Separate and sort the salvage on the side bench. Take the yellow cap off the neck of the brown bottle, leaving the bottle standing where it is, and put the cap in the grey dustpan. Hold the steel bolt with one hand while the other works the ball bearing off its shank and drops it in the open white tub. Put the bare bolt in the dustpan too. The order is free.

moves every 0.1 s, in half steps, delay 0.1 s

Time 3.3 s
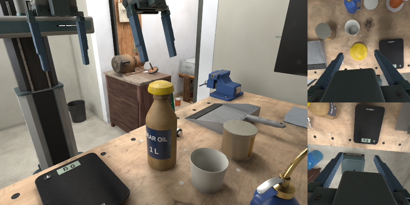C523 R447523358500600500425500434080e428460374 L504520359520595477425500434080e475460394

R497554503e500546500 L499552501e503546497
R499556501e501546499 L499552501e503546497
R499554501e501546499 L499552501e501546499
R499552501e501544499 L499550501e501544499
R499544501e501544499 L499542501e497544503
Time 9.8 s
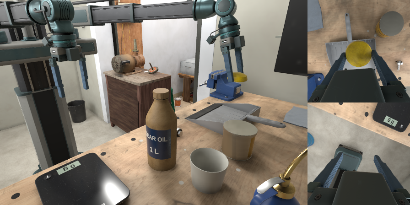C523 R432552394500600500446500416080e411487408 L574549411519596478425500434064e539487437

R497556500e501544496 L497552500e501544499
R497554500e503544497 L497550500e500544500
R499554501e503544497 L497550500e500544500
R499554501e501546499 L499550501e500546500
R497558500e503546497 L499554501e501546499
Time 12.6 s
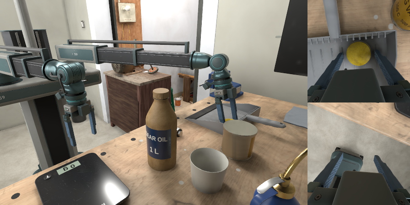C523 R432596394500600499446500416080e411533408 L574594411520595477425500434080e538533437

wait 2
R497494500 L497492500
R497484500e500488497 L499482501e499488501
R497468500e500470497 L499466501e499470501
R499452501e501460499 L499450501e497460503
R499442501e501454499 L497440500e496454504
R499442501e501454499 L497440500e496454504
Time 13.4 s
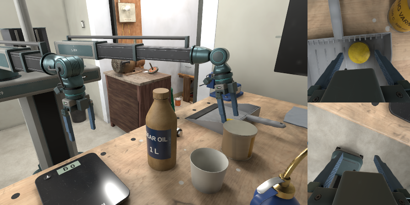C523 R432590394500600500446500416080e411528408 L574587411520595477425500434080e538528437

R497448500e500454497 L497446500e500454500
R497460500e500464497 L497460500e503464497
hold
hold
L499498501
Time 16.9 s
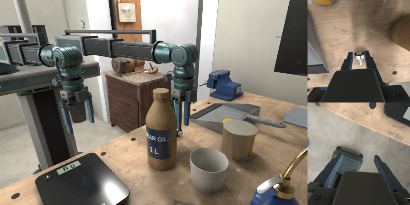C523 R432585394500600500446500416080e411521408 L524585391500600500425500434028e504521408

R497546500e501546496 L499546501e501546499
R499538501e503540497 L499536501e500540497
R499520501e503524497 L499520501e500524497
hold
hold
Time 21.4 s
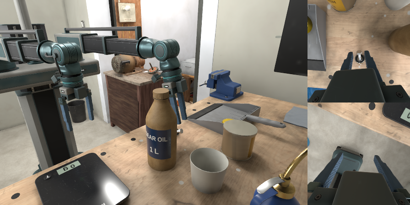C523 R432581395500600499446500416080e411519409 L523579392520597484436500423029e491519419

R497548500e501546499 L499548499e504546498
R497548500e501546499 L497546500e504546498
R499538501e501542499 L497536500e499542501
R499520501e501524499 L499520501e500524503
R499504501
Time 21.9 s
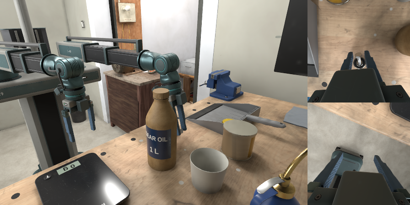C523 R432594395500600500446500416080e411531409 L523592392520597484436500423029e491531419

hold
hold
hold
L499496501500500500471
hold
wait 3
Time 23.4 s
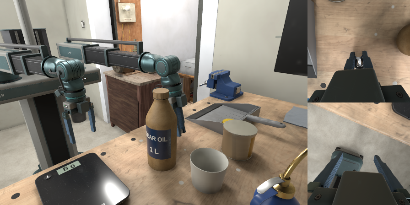C523 R432594395500600499446500416080e411531409 L523592392517597485436500423018e492531419

L501506499517500519500
L499502501517500522500
L499500501519500524500
L499496501517500522500
L496494502516500518500
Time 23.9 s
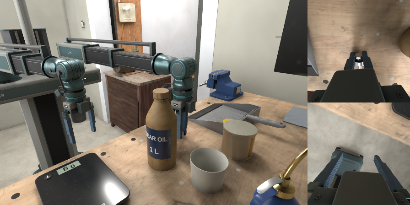C523 R432594395500600500446500416080e411531409 L523594392496600503436500423018e506531407

L496492502510500512500
L496492502507500507500
L499494501504500504500
hold
L499496501
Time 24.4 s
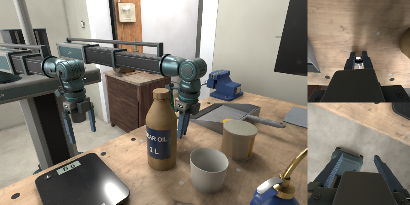C523 R432594395500600500446500416080e411531409 L523593392490599509436500423018e510531403

hold
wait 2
R499494501 L499492501
R499484501e501486499 L499482501e501486499
R497466500e501470499 L499466501e501470499
R497450500e501458499 L497450500e503458497
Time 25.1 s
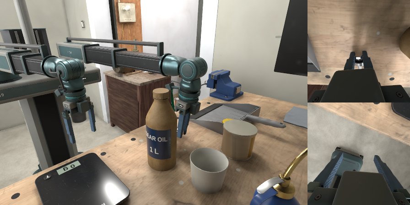C523 R432592395500600500446500416080e411528409 L523592392489599509436500423018e510528403

R497440500e501454499 L497438500e504454496
R499436501e501454499 L497434500e506454494
R499438501e501454499 L499436501e506454497
R499438501e501456499 L499438501e504456498
R499438501e501454499 L499438501e501454499
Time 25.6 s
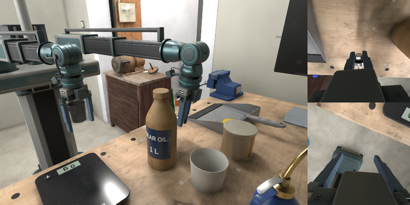C523 R432581395500600499446500416080e410518409 L523580392489599510436500423018e510518403

R499444501e501456499 L499442501e501456499
R499454501e501458499 L499452501e499458501
R499472501e501474499 L497470500e500474500
hold
hold
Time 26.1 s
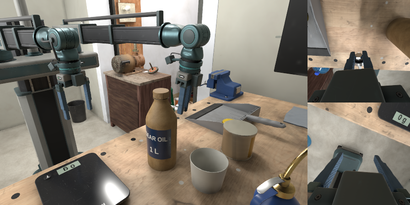C523 R432570395500600500446500416080e411507409 L523569392489599509436500423018e510507403

hold
R497496500
R500496500500500500482
R513496498507500496500 L491494497494498506500
R531496496515502490500 L483494492486498514500
R555492492527504484500 L471488487476498522500
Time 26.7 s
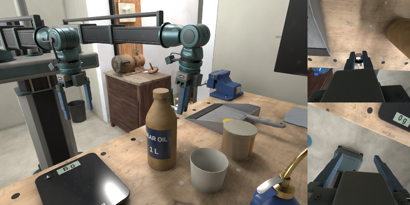C523 R434570394502600503445504416080e412507405 L522570391486599506436496423018e511507405

R575484488535504478500 L464482482470498529500
R585474487540504475500 L460472481467496532500
R586464488542506474500 L457462478467496535500
R585456490542506474500 L459454480467496535500
R585448487540506475500 L460446478465496533500
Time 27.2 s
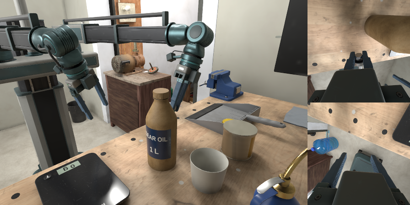C523 R452566391520593531446537424062e420507388 L514565387464591482443463427018e515507414

R586440485540506475500 L463442481467496532500
R585432487542504474500 L464440482470498529500
R587426489539504474500 L471448487475498523500
R593426489536506477500 L480458492483498517500
R595452502524504487500 L489474497490500510500
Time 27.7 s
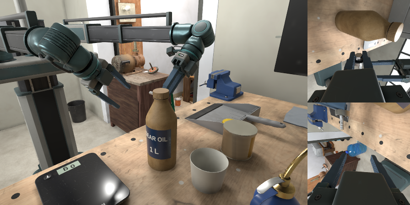C523 R476551388541569560456572447062e431507367 L505552382443570458459431440018e519507423

R592484516507502498500
R571506524496500504500
R544514520492500506500
R520508511493500504500
hold
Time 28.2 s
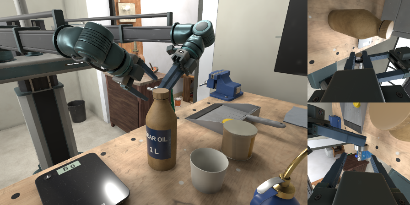C523 R496548390543564564457577453062e449507366 L504549381440566455462427443018e519507424

hold
hold
hold
R506498494497498497500
R512498487494496494500
R515500484493494493500
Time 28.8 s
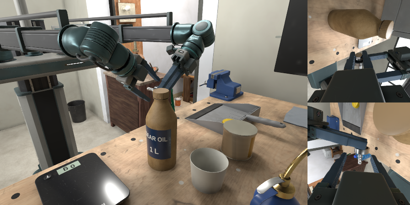C523 R498548390543565563457576451062e451507367 L503549381440566455462427443018e519507424

R514500486494494494500
hold
R501496499
hold
R497494500499500499460
R497496500499500499460
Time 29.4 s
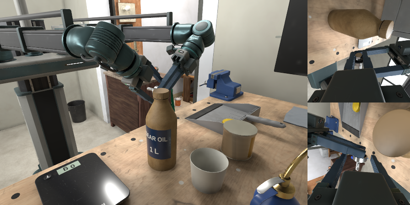C523 R501549387543566562461575447062e454507364 L504549381440566455462427443018e519507424

R497496500500500500460
hold
R499494501500500500460
R499494501500500500465
hold
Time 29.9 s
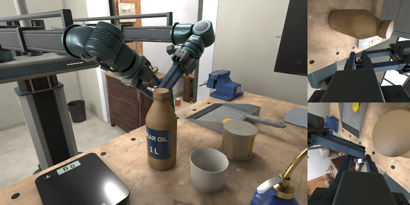C523 R501549387543566562461575447034e454507364 L504549381440566455462427443018e519507424

hold
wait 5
R492494503503502503500
R483492506504506504500
R475492512504504501500
R469492521503502500500
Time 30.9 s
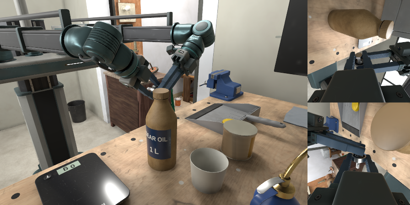C523 R499549388543565562459576449034e453507365 L504549381440566455462427443018e519507424

R462492528
R457494531
R460494528
R468494522501498499500
R482494513
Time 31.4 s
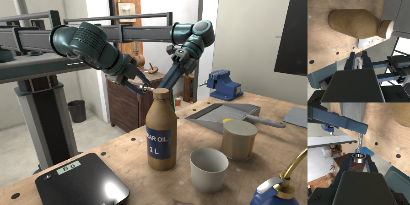C523 R489548396544564563459576450034e442507372 L504549381440566455462427443018e519507424

R492494506
hold
R497496500
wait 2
L507506507500506492500
L517520514501514482500
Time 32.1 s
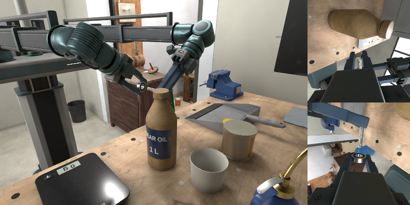C523 R488548396543564563459577450034e441507372 L504550382441567456460428444018e519507424

L529534522504524470500
R500494500501502499500 L536542529503530462500
R507486493501504493500 L542544532503532459500
R512474484505506486500 L543540530503532459500
R519460474508508477500 L542536529503532459500
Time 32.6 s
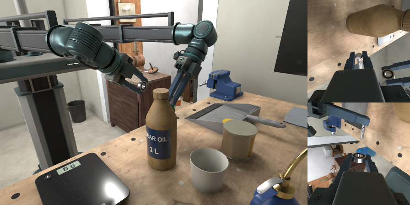C523 R490547395547562563461578452034e441507372 L513560388454583470430445455018e520507422

R529450467509510470500 L543532530502532458500
R532442464509512467500 L545526531502532458500
R530438463511512466500 L546520530503532459500
R529434464511512466500 L546516527505532457500
R530432463512512467500 L544510526503532456500
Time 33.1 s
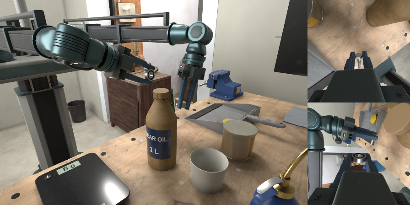C523 R498534386567542562479590461034e437507365 L525568395481596482405477479018e516507422

R530430460512512467500 L543502527502532458500
R532430458509514467500 L544496526503534459500
R537444450502516472500 L547490526503532459500
R542462438494518478500 L546484524502532458500
R545492432484518488500 L544480526502532458500
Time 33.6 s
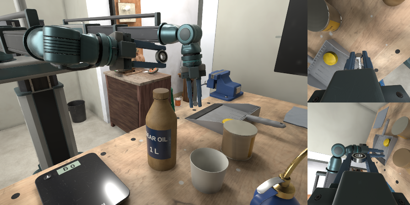C523 R507519373582518554500595468034e437507358 L538569402514598485402515509018e509507426

R542516433479518499500 L544474526503532459500
R541530434476516505500 L546468524503532459500
R541534434473516508500 L544462523502532458500
R542536433472518509500 L542458523502532458500
R542534433472520509500 L542454523502532458500
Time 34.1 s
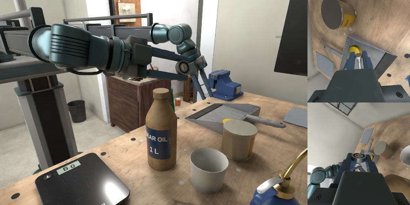C523 R519525355589528537494586449034e444507350 L550562408544587479421549537018e502507435

R538528437473518508500 L539454520502530460500
R533522443478514506500 L536454518501526465500
R524516457483512506500 L526462514501520473500
R516508471487508505500 L516470510501514482500
R507502487493504502500 L506480506501508490500
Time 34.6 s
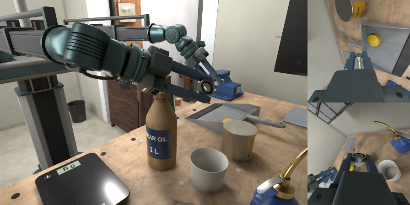C523 R528533340590540517480573434034e453507346 L560552413562571467451568554018e498507447

R500496494
L499494501
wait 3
R499498501 L497498500
R499506501e503512500 L497506500e501512499
R499520501e503524500 L499520501e501524499
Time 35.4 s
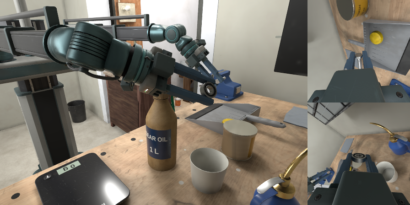C523 R529533339590540516480572434034e454507346 L560552413563570466452569554018e498507448

R497534500e501536499 L499534501e501536499
R497546500e503544500 L499544501e503544497
R497554500e506546500 L497554500e507546496
R499554501e504546501 L497552500e506546494
R499546501500500497500e503546500 L499546501e503546497
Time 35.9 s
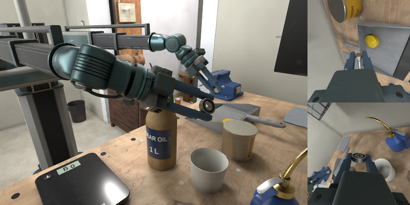C523 R529544339590541516479572434034e454517346 L560562413562571467452568555018e499517447

R496546502e500546500 L499546501e501546499
R496546502e500544500 L499548501498500496500e503544497
R497546500e501546499 L497548500e503546497
R499544501e501544499 L497546500e500544497
R499544501e501546499 L497544500e500546500
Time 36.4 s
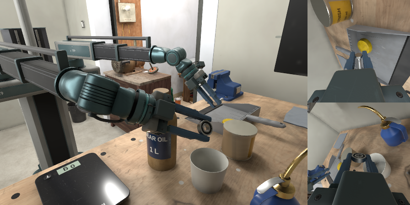C523 R529558339589542516478571433034e454532346 L560576413562571467451568555018e499532447

R497544500e501546499 L499546501e501546499
R497540500e501544499 L499542501e500544500
R497530500e499542499 L499530501e496542502
R499514501e499526499 L496516502e496526502
hold
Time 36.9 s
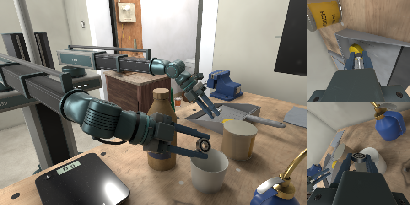C523 R529568339590541516479572434034e454542346 L560586413563570467452569555018e499542448

hold
hold
hold
R497496500500500500510
R497496500500500500509
hold
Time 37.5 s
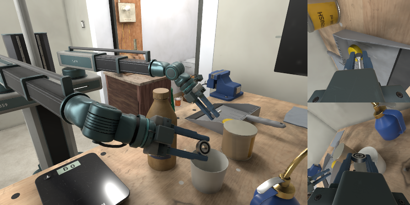C523 R529569339590541516479572434034e454543346 L560587413563570466453569555018e498543448

hold
hold
hold
hold
hold
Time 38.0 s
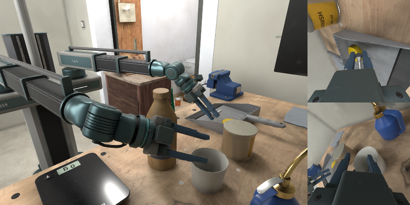C523 R529569339590541516479572434043e454543346 L560587413563570466453569555018e498543448

hold
R499494501 L499494501
R499484501e500490500 L499484501e501490499
R499468501e500474500 L499468501e501474499
R497452500e500460500 L497452500e501460499
R496446502e500454500 L497446500e500454500
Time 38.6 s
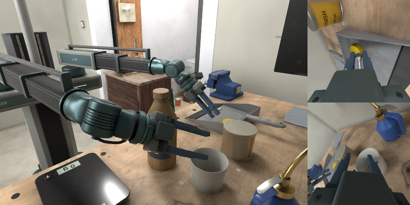C523 R529565339590540516480572434043e454540346 L560583413563570466453569555018e498540448

R497448500e500454500 L497448500e501454499
R499462501e501466499 L499462501e501466499
R499480501e503484500 L499480501e501484499
hold
hold
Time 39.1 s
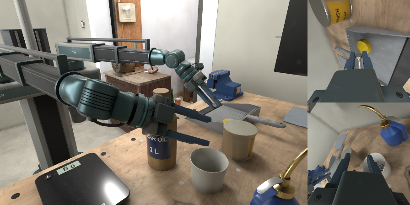C523 R529557339590541516479572434043e454531346 L560575413563570466453569555018e498531448

hold
hold
R484494499 L496510502504500507500
R469494498 L496526502510500518500
R452494498 L494540503518500528500
R441496499 L492548506522500535500
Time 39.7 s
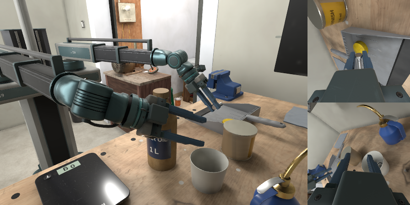C523 R525557339590540516480572434043e451531346 L560579413557576470447562558018e501531446

R433496497 L490548507525500538500
R431494497 L490542507524500539500
R432494499 L489534506524498539500
R433496497 L489526506525498538500
R439496497 L490518504523500536500
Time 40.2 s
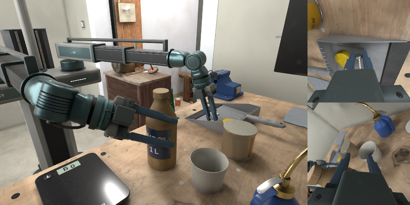C523 R506557338590540516479572434043e433531346 L557592415524597491430524568018e520531434

R443496498 L490510504521500533500
R458496498 L493502504515500525500
R472496501 L494498503512500517500
L497496503506500508500
R494496500
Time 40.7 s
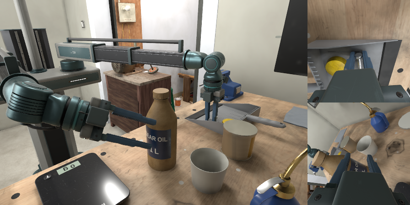C523 R497557338590541516479572434043e424531347 L556594415504600503428500569018e531531427

hold
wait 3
R496494502
hold
hold
R499494501
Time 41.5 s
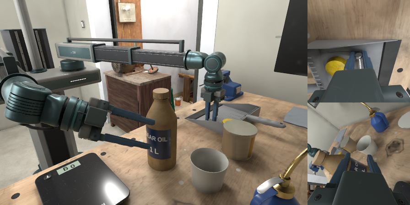C523 R497557338590540516480572434043e423531347 L556594415504600503428500569018e531531427

hold
L497494500500500500514
hold
hold
hold
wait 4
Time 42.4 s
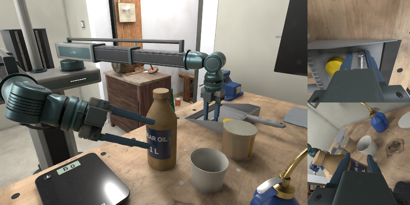C523 R497557338590540516480572434043e424531347 L556594415504600503428500569032e531531427

L499492501
R499484501e501490499 L499484501e503490500
R499468501e501474499 L499468501e503474500
R497452500e501460499 L499450501e501460499
R497440500e499454499 L499440501e501454499
R497436500e499454499 L499436501e500454497
R499440501e499454499 L497436500e500454497
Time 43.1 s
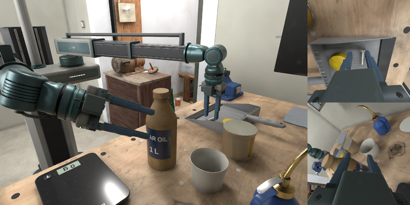C523 R497549338590540516480572434043e423523347 L556586415504600504428500569032e531523427

R499442501e500454500 L497436500e500454497
R499444501e500456500 L499436501e501456499
R497444500e500456500 L499436501e501456499
R497450500e501456499 L499442501e503456500
R499464501e503460500 L497456500e503460500
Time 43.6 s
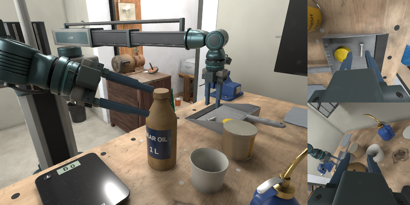C523 R497536338591539516481573434043e423511347 L556574415504600504428500569032e531511427

hold
L499492501
R497498500
hold
hold
